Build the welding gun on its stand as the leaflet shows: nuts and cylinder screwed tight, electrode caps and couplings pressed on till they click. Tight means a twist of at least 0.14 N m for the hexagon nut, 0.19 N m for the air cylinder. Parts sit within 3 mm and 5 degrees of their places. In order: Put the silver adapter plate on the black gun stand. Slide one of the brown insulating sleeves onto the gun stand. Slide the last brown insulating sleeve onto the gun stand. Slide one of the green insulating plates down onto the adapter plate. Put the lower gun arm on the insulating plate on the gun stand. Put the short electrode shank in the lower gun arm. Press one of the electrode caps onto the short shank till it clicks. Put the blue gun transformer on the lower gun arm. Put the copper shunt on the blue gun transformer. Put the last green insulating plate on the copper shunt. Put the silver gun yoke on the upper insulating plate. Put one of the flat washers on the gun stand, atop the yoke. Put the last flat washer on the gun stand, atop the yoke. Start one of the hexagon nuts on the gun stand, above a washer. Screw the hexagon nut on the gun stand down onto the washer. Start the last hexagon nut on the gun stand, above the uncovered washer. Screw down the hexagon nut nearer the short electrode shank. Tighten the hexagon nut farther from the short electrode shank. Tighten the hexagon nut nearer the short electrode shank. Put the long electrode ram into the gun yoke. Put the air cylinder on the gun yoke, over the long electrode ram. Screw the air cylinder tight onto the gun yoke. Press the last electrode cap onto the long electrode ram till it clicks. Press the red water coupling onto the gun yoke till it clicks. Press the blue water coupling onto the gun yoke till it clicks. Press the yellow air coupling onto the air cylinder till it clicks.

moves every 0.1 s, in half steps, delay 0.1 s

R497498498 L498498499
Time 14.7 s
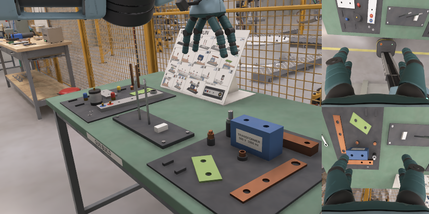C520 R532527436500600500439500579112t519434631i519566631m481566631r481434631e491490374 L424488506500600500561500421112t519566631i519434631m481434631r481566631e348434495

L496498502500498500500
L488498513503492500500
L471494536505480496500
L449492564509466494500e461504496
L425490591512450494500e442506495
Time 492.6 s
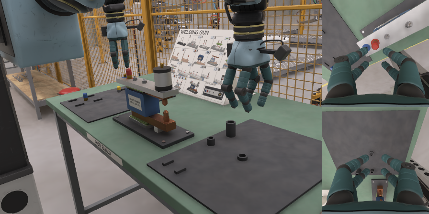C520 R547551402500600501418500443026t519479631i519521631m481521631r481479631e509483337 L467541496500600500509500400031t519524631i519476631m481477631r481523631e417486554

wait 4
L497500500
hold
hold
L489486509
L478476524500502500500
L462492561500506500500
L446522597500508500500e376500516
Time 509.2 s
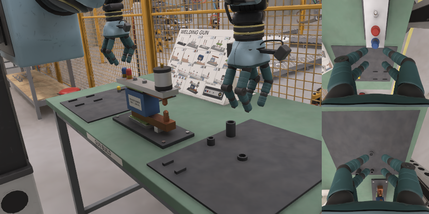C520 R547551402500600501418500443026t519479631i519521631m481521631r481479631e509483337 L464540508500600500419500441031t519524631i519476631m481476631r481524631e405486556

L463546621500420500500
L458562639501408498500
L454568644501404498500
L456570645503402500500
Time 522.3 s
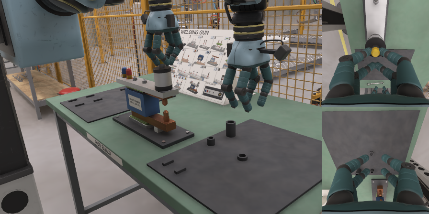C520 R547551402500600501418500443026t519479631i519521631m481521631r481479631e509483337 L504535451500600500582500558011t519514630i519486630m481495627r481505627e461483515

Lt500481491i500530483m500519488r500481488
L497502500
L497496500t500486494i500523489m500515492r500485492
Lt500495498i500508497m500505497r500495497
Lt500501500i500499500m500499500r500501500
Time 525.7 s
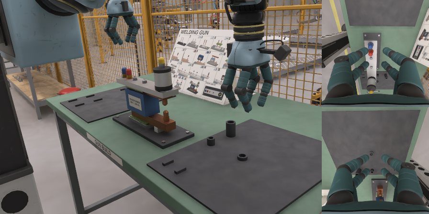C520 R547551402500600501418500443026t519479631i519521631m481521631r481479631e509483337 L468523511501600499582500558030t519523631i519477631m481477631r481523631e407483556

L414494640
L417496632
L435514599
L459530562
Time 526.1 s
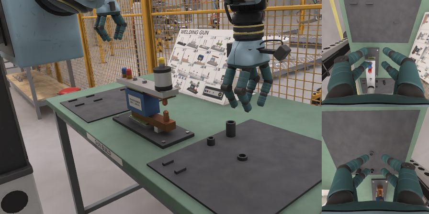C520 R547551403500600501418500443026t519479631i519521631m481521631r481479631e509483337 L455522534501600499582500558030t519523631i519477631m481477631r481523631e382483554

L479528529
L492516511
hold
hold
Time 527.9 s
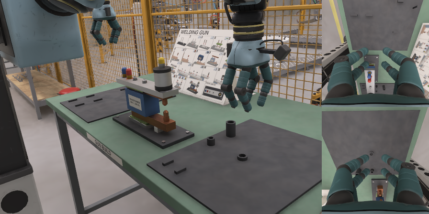C520 R547551403500600500418500443026t519479631i519521631m481521631r481479631e509483337 L450526542500600500582500558030t519523631i519477631m481477631r481523631e375483552

done
